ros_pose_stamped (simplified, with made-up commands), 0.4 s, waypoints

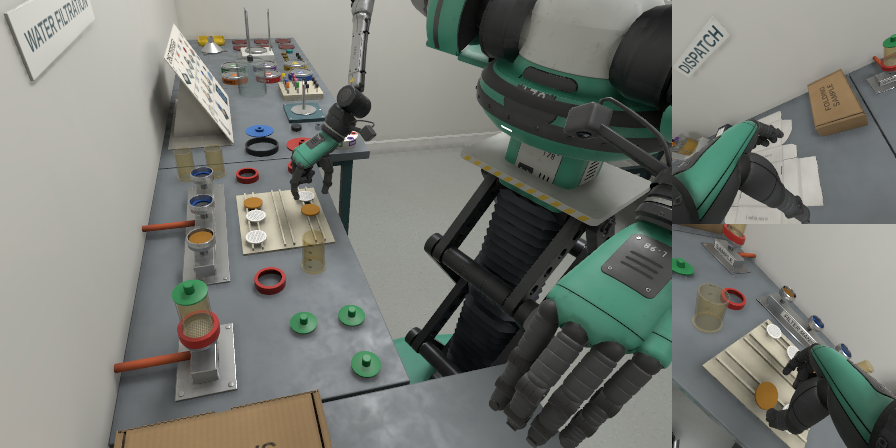R 282 -359 68, 1 0 -100, 99 -16 2, 35, tips 15 12 124, 15 82 125, 6 43 74, -10 40 66, -21 39 60. L 439 270 287, 1 0 -100, -100 0 -1, 96, tips 15 12 123, 21 -106 124, 4 -106 125, -13 -107 122, -28 -104 102. Camera 714 330 585, -48 -64 -60, -82 57 3
right_pose: {position: {x: 0.2816, y: -0.3594, z: 0.0681}, orientation: {x: 0.763, y: 0.646, z: 0.005, w: 0.006}}
right_gripper: {position: 0.0352}
right_thumb: {thumb_x: 0.0149, thumb_y: 0.0122, thumb_z: 0.1244}
right_index: {index_x: 0.0146, index_y: 0.0815, index_z: 0.1253}
right_middle: {middle_x: 0.0062, middle_y: 0.0432, middle_z: 0.0742}
right_ring: {ring_x: -0.0095, ring_y: 0.0399, ring_z: 0.0660}
right_little: {little_x: -0.0210, little_y: 0.0394, little_z: 0.0597}
left_pose: {position: {x: 0.4395, y: 0.2698, z: 0.2870}, orientation: {x: -0.707, y: 0.707, z: -0.002, w: 0.004}}
left_gripper: {position: 0.0960}
left_thumb: {thumb_x: 0.0151, thumb_y: 0.0120, thumb_z: 0.1231}
left_index: {index_x: 0.0211, index_y: -0.1057, index_z: 0.1242}
left_middle: {middle_x: 0.0040, middle_y: -0.1063, middle_z: 0.1253}
left_ring: {ring_x: -0.0125, ring_y: -0.1068, ring_z: 0.1216}
left_little: {little_x: -0.0281, little_y: -0.1044, little_z: 0.1022}

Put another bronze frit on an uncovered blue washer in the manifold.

right_pose: {position: {x: 0.2828, y: -0.3606, z: 0.0218}, orientation: {x: 0.763, y: 0.646, z: 0.005, w: 0.010}}
right_gripper: {position: 0.0353}
right_thumb: {thumb_x: 0.0150, thumb_y: 0.0121, thumb_z: 0.1244}
right_index: {index_x: 0.0146, index_y: 0.0817, index_z: 0.1253}
right_middle: {middle_x: 0.0062, middle_y: 0.0433, middle_z: 0.0737}
right_ring: {ring_x: -0.0095, ring_y: 0.0398, ring_z: 0.0659}
right_little: {little_x: -0.0208, little_y: 0.0395, little_z: 0.0598}
left_pose: {position: {x: 0.4396, y: 0.2698, z: 0.2870}, orientation: {x: -0.707, y: 0.707, z: -0.002, w: 0.004}}
